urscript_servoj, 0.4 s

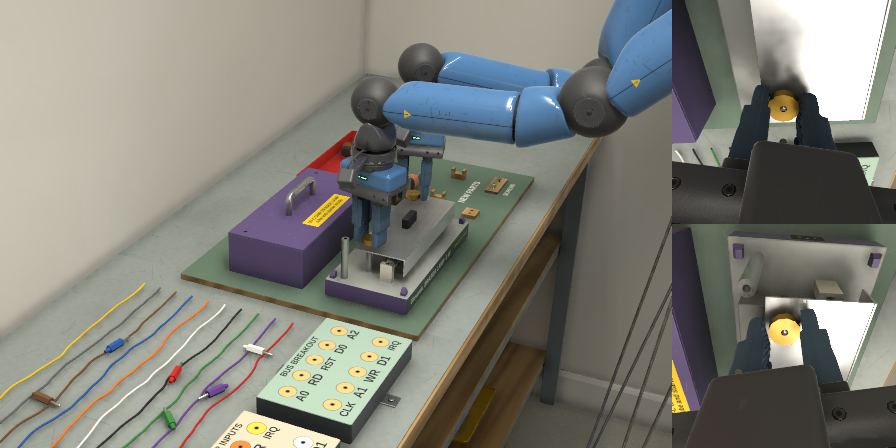R joints -2 10 94 0 -104 107, 497 -201 110, 0 0 -100, -96 26 0, 28. L joints -26 38 50 0 -88 -107, 591 -37 110, 0 0 -100, -73 69 0, 25. Torso joints 819. Base. Camera 788 1435 873, -9 -89 -45, -100 8 2
servoj([-0.0352, 0.1783, 1.6352, -0.0016, -1.8148, 1.8727]) # right
rq_move(180) # right
servoj([-0.4584, 0.6694, 0.8652, -0.0005, -1.5338, -1.8712]) # left
rq_move(188) # left
set_torso([0.819])
set_base([0.000, 0.000, 0.0000])

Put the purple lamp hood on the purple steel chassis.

servoj([-0.0369, 0.1780, 1.6400, -0.0016, -1.8196, 1.8805]) # right
rq_move(159) # right
servoj([-0.4578, 0.6663, 0.8752, -0.0005, -1.5411, -1.8828]) # left
rq_move(157) # left
